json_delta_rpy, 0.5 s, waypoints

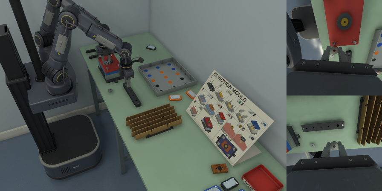R 428 -365 160, 0 0 -100, 0 -100 0, 25. L 386 -95 152, 0 -1 -100, 98 -18 0, 27. Base. Camera 66 -1402 1058, 30 68 -67, 91 -41 0

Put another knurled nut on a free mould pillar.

{"right": {"position": {"x": 0.3, "y": -0.7, "z": -0.6}, "rotation": {"roll": -0.3, "pitch": -0.2, "yaw": 0.0}, "grip": 0.00}, "left": {"position": {"x": -1.5, "y": 1.7, "z": -18.2}, "grip": 0.00}, "base": {"forward": -0.1, "left": 0.6, "turn_left": 0.0}}
